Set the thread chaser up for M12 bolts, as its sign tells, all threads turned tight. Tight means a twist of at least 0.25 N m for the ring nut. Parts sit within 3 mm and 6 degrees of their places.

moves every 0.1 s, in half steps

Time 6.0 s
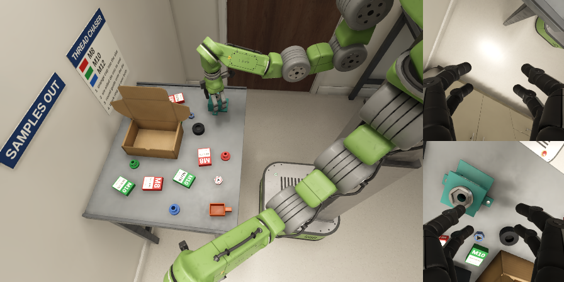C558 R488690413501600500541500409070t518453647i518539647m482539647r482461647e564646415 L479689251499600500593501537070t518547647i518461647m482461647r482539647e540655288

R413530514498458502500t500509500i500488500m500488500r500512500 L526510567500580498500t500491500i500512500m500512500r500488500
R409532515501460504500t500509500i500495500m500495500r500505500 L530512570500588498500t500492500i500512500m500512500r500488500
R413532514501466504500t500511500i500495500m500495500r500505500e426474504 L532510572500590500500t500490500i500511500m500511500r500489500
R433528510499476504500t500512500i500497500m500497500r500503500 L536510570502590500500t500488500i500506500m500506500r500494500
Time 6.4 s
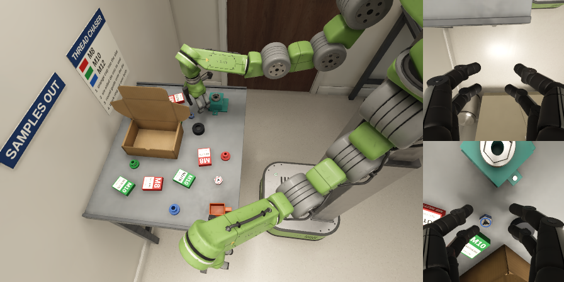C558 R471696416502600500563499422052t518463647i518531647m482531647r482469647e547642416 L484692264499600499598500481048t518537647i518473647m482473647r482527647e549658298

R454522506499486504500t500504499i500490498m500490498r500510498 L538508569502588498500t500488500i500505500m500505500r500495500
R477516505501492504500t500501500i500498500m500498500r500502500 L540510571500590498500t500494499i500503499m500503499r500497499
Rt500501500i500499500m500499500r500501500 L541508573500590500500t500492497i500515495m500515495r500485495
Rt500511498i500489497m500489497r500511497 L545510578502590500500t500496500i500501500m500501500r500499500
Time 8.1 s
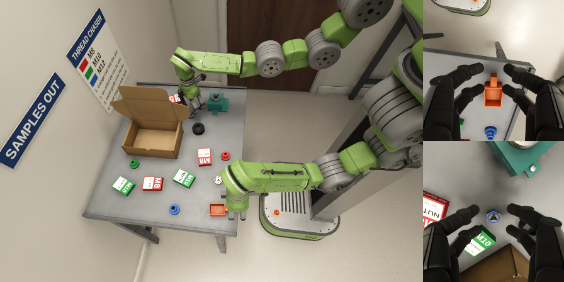C558 R464700416500600500568500427040t518472646i518528646m482528646r482472646e542640416 L506699303500600500498500400028t518522646i518478646m482478646r482522646e577664316

hold
hold
R502514500 L498514500
R502532500 L496532501e498512500
R502540502 L498538500e504508501
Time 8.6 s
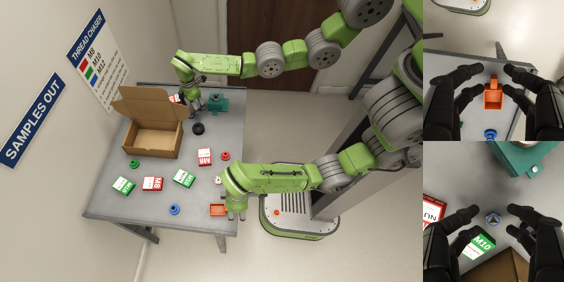C558 R465702416500600500568500427040t518472646i518528646m482528646r482472646e542642416 L506701303500600500498500400028t518522646i518478646m482478646r482522646e577666316

R502536502500500500500 L498536498498500500500
R502528502 L500528498
R502518500 L502518500
R502508500
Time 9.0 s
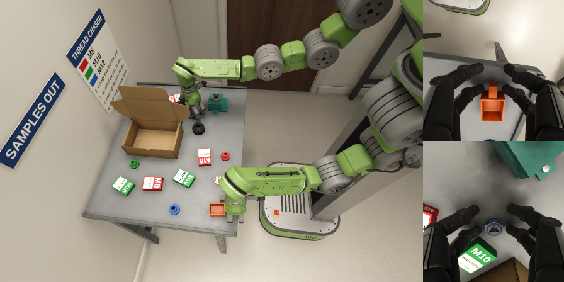C558 R464710417500600500568500427040t518472646i518528646m482528646r482472646e542644416 L505709303500600500498500400028t518522646i518478646m482478646r482522646e578668316

L502502502
hold
hold
L502498500m500508500r500492500
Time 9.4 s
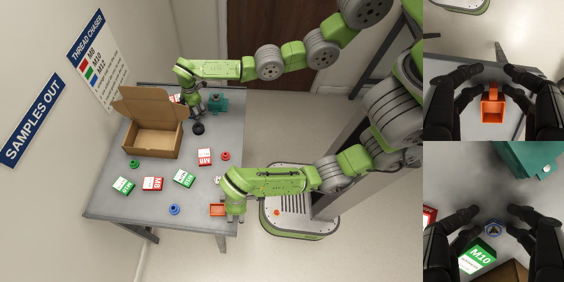C558 R464710417500600500568500427040t518472646i518528646m482528646r482472646e542644416 L505709303500600500498500400028t518522646i518478646m482478646r482522646e578668316

Lm500515495r500485495
Lm500515495r500485495
Lm500514494r500486494
Lm500514493r500486493
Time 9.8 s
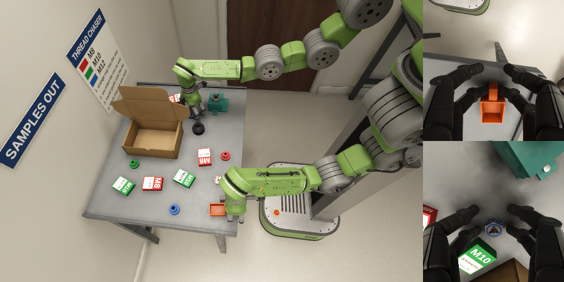C558 R464710417500600500568500427040t518472646i518528646m482528646r482472646e542644416 L505709303500600500498500400028t518522646i518478646m482487644r482513644e578668316

hold
hold
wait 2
Rm500493502r500507502
Rm500486497r500514497
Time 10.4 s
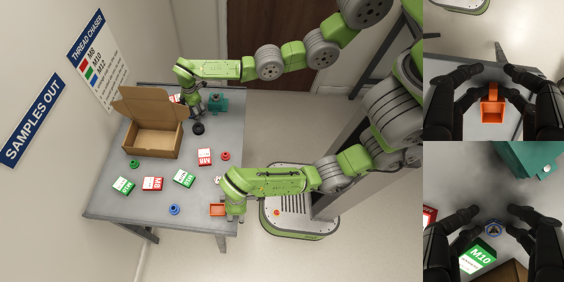C558 R464710417500600500568500427040t518472646i518528646m482527647r482473647e542644416 L505709303500600500498500400028t518522646i518478646m482488644r482512644e578668316

Rm500486496r500514496
Rm500485495r500515495
Rm500485494r500515494
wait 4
R502484500 L502486500
